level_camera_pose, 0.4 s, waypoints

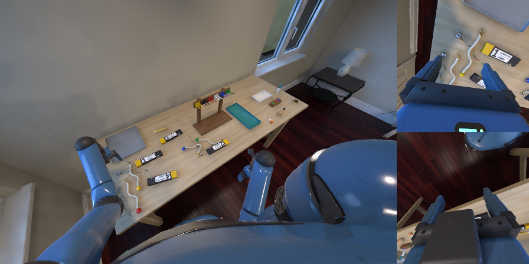R 280 737 264, -1 100 3, -96 0 -29, 94. L -516 737 335, 0 100 2, 72 -1 70, 94. Base. Camera 1764, 0 79 62, 100 0 0
R570684316499600503404500471094 L371684334500600502572499570094 B500500500

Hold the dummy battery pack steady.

B560425503
